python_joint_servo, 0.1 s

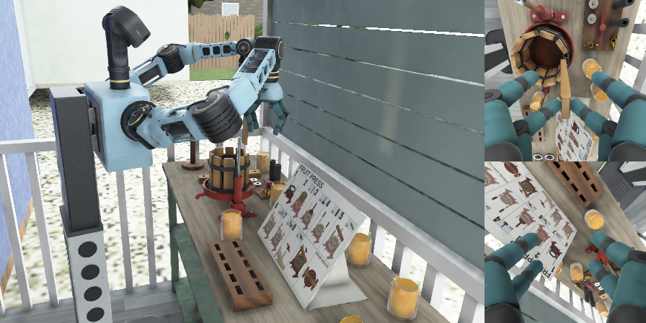R joints 134 71 -102 107 -67 114 91, 389 -333 434, 0 0 -100, -62 79 0, 57, tips 19 -37 131, 19 37 132, -19 36 131, -19 -36 131. L joints 120 13 -105 60 -61 98 35, 544 74 407, 0 0 -100, 99 -16 0, 57, tips 19 37 131, 19 -37 131, -19 -12 129, -19 13 130. Torso joints 757. Base. Camera -222 -1306 742, 45 82 -34, 88 -48 2
right.servo_j([2.342, 1.235, -1.779, 1.865, -1.164, 1.988, 1.594])
right.gripper.move(0.057)
right.move_thumb(0.019, -0.037, 0.131)
right.move_index(0.019, 0.037, 0.132)
right.move_middle(-0.019, 0.036, 0.131)
right.move_ring(-0.019, -0.036, 0.131)
left.servo_j([2.089, 0.220, -1.840, 1.039, -1.065, 1.706, 0.619])
left.gripper.move(0.057)
left.move_thumb(0.019, 0.037, 0.131)
left.move_index(0.019, -0.037, 0.131)
left.move_middle(-0.019, -0.012, 0.129)
left.move_ring(-0.019, 0.013, 0.130)
torso.move(0.757)
base.move(0.000, 0.000, 0.000)

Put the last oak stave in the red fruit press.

right.servo_j([2.342, 1.236, -1.779, 1.865, -1.165, 1.988, 1.593])
right.move_thumb(0.019, -0.036, 0.131)
right.move_index(0.019, 0.037, 0.131)
right.move_ring(-0.019, -0.037, 0.131)
left.servo_j([2.057, 0.211, -1.851, 1.039, -1.080, 1.672, 0.620])
left.move_index(0.019, -0.036, 0.131)
left.move_middle(-0.019, -0.005, 0.127)
left.move_ring(-0.019, 0.006, 0.127)
